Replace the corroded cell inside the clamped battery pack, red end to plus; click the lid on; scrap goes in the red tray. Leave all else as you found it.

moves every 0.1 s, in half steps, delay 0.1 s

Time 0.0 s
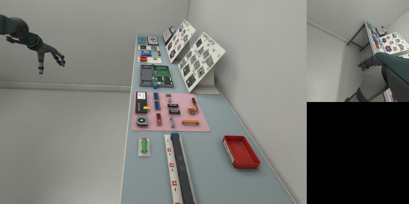C534 R382600463499600500542500591096t515488623i521606624m504606625e338525357

hold
B503500503
B511500511
B523500522
B534501533
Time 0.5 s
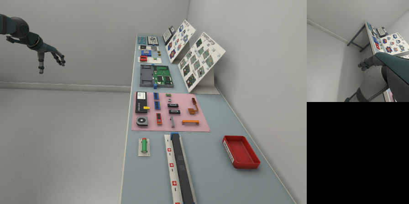C534 R381600464499600500540500592096t515488623i521606624m504606625e340525357

R500500500 B544502543
B551502550
B558503554
B563503560
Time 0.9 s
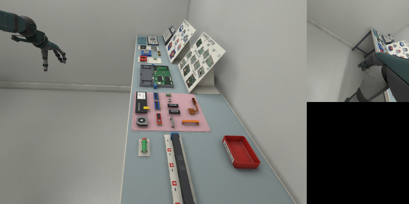C534 R381599473499600500527500596096t515488623i521606624m504606625e353524360

R498502502 B565504562
B565504562
B564504560
B560503556
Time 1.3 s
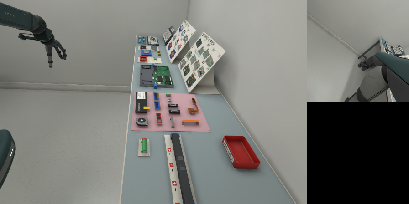C534 R379600485499600500508500600096t515488623i521606624m504606625e373525369

B555503552
B547502545
R500498498 B538502536
B528501526
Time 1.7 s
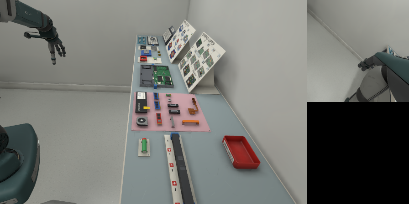C534 R376600494499600500493500600096t515488623i521606624m504606625e388525380

B517501516
R502500500 B507501506
hold
hold
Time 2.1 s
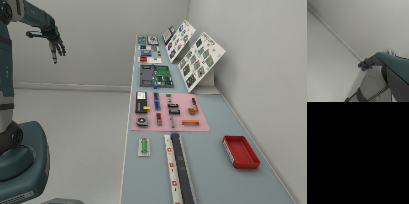C534 R376600497499600500489500599096t515488623i521606624m504606625e393525384

hold
B500500500
Rm500498500
Ri498500500m500481499
Ri496500500m500456485
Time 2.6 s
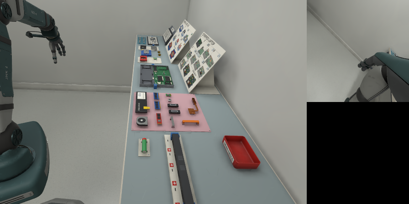C534 R376600497499600500489500599096t515488623i521606624m504605625e393525384

Ri495500500m501444462
Rm502457456
Ri498500500m502480467
hold
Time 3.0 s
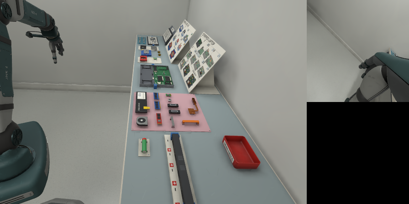C534 R376600497499600500489500599072t515488623i516604624m505546586e393525384

Rm501498493
Rt500501500i499499500m500500495
R516500500500502500500t500511501i499489501
R542500497500508500500t500512501
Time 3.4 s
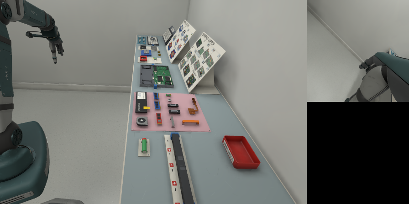C534 R376600497499600500490500599070t515489623i515604624m506543575e393525384

R568498495500512500500t500515501i500485501
R590498494500516500500t500513500i500487500
R612498491500520500500t500513500i500487500
R630500488500524500500t500513500i500488500
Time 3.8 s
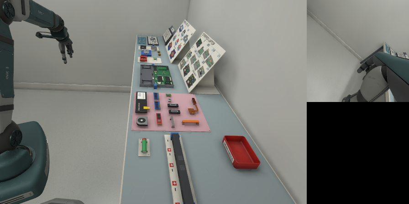C534 R392600496499600500500500600044t515506624i515586625m506544574e397524382

R639500480500526500500t500512500i500489500
R643500472500526498500t500505500i501495500
R644498463500526498500t501517497i502482497m500500497
R643498457500526498500t500502500i500498500m500500501
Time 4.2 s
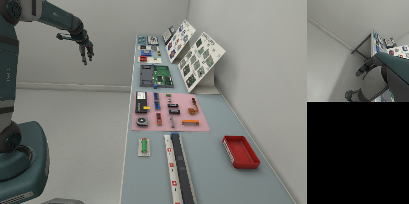C534 R421599491499600500519500598026t515518624i516575625m506544574e404522379

R640500450500526498500i500499500m500500501
R637500442500526498500t499496501i499506501
R634500435500528498500
R633500429500528498500
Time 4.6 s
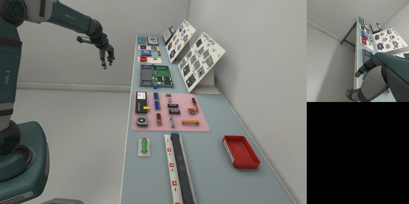C534 R450600480500600500538500592022t515521624i516572625m506544574e410521374

R629500421498528498500
R624500414498528498500
R617500407500528498500
R612500400500528498500
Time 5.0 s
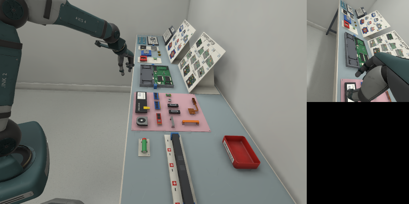C534 R476600463500600500557500582022t515521624i516572625m506544575e415520368

R607500394498528498500
R604502389498528498500
R597502384498528498500
R588500377500528498500
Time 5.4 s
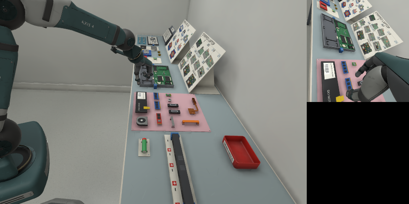C534 R498600441500600500573500568022t515521624i516572625m506544575e418518362

R581500372500530498500
R575502369498530500500
R568502364498530500500
R559500359498530498500
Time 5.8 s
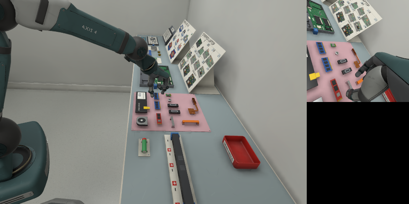C534 R514600414500600500586500551022t515521624i516572625m506544575e419517355

R549502357498530498500
R542502356498530498500
R534502353498530500500
R526502352498530500500
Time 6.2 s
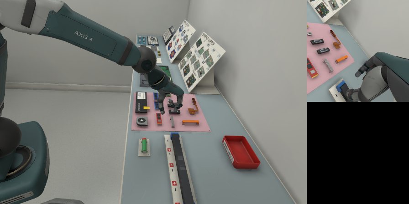C534 R523601385500600499595500530022t515521624i516572625m506544575e418516349

R515502362498528500500
R509502375498524498500
R504502396498520498500
R504502418498516500500
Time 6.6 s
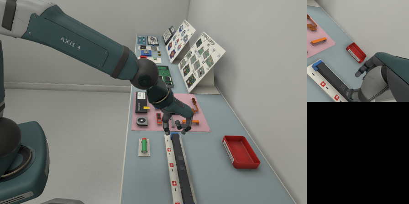C534 R526601358500600499599500511022t515521624i516572625m506544575e416516344

R504500445498510500500
R502500473
hold
R499500496500500500500
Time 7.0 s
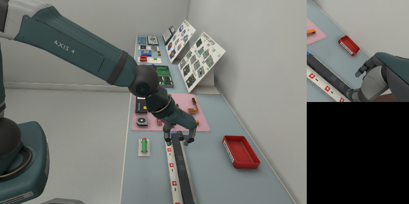C534 R526601349500600498600500505022t515521624i516572625m506544575e415516343

R500500498
R504512501
R511530504
R517550507
